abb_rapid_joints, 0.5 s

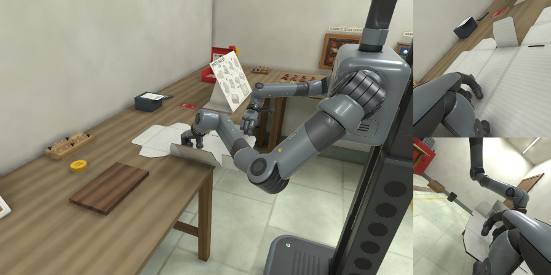R joints 2 55 -16 105 118 -68 -83, 422 -190 787, 1 48 -88, 1 88 48, 30, tips 17 15 108, 27 78 109, 6 44 75, -13 40 67. L joints 32 27 -47 93 26 -60 26, 606 32 782, 0 -1 -100, -88 48 0, 24, tips 17 -20 108, 27 -76 109, 6 -44 75, -13 -40 67. Torso joints 625. Base. Camera 180 956 1395, 32 -82 -47, -93 -38 2
T_ROB_R: MoveAbsJ [1.7,55.4,-16.4,105.2,117.7,-67.7,-83.0], vmax, fine, tool0;
T_ROB_R: g_MoveTo 29.6;
T_ROB_R: Set_thumb [17.2,14.7,108.1];
T_ROB_R: Set_index [26.8,77.8,108.7];
T_ROB_R: Set_middle [5.6,43.9,74.8];
T_ROB_R: Set_ring [-13.1,40.3,66.7];
T_ROB_L: MoveAbsJ [31.9,26.9,-46.8,93.0,26.2,-60.1,26.5], vmax, fine, tool0;
T_ROB_L: g_MoveTo 23.6;
T_ROB_L: Set_thumb [17.0,-19.8,107.7];
T_ROB_L: Set_index [26.7,-76.0,108.5];
T_ROB_L: Set_middle [5.6,-43.8,75.0];
T_ROB_L: Set_ring [-13.1,-40.3,66.7];
Set_torso [624.6];
Set_base [0.0,0.0,0.0];

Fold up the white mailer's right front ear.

T_ROB_R: MoveAbsJ [3.7,56.3,-19.4,110.7,114.5,-63.3,-76.8], vmax, fine, tool0;
T_ROB_R: g_MoveTo 30.0;
T_ROB_R: Set_thumb [17.2,14.8,108.1];
T_ROB_R: Set_index [26.9,77.0,109.4];
T_ROB_R: Set_middle [5.6,43.9,74.5];
T_ROB_R: Set_ring [-13.2,40.3,66.4];
T_ROB_L: MoveAbsJ [31.0,26.9,-47.3,92.2,25.6,-59.0,26.5], vmax, fine, tool0;
T_ROB_L: g_MoveTo 39.6;
T_ROB_L: Set_thumb [17.4,-4.1,108.3];
T_ROB_L: Set_index [26.8,-80.5,110.6];
T_ROB_L: Set_middle [5.6,-43.9,75.3];
T_ROB_L: Set_ring [-13.2,-40.3,66.8];
Set_torso [622.7];
Set_base [-0.2,0.0,0.1];
